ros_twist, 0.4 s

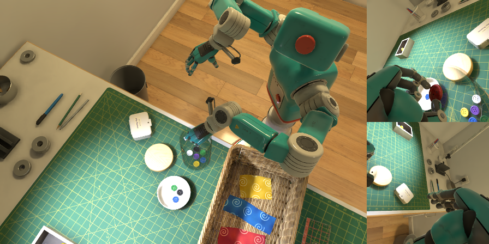R 334 -23 328, 0 0 -100, 100 0 0, 63, tips 10 -8 81, 14 69 82, 3 70 83, -8 70 80, -19 69 68. L 394 111 184, 2 -14 -99, -98 -17 0, 9, tips 11 -18 72, 12 -44 73, 4 -29 45, -7 -27 39, -15 -27 36. Camera 476 458 1060, -6 -42 -91, -97 25 -5

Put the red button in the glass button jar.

right_twist: {linear: {x: 0.000, y: 0.000, z: 0.000}, angular: {x: 0.00, y: 0.00, z: 0.00}}
right_gripper: {position: 0.063}
right_thumb: {thumb_x: 0.000, thumb_y: 0.000, thumb_z: 0.000}
right_index: {index_x: 0.000, index_y: 0.000, index_z: 0.000}
right_middle: {middle_x: 0.000, middle_y: 0.000, middle_z: 0.000}
right_ring: {ring_x: 0.000, ring_y: 0.000, ring_z: 0.000}
right_little: {little_x: 0.000, little_y: 0.000, little_z: 0.000}
left_twist: {linear: {x: -0.005, y: -0.005, z: -0.073}, angular: {x: 0.00, y: 0.00, z: 0.00}}
left_gripper: {position: 0.000}
left_thumb: {thumb_x: 0.000, thumb_y: 0.000, thumb_z: 0.000}
left_index: {index_x: 0.000, index_y: 0.000, index_z: 0.000}
left_middle: {middle_x: 0.000, middle_y: 0.000, middle_z: 0.000}
left_ring: {ring_x: 0.000, ring_y: 0.000, ring_z: 0.000}
left_little: {little_x: 0.000, little_y: 0.000, little_z: 0.000}
